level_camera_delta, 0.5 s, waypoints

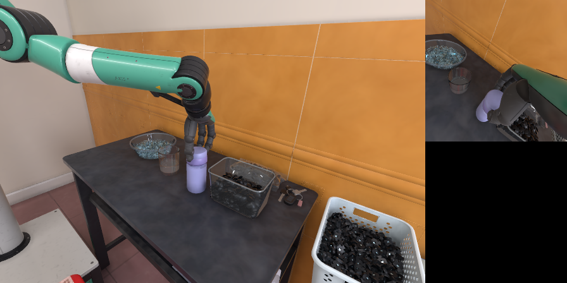R -40 286 581, -12 99 2, 41 3 91, 56, tips 21 18 153, 30 95 155, 5 94 154. Camera 428, 1 40 92, 100 -3 0

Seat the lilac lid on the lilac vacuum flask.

R501506499504500505485t502532493i499479495m500489497
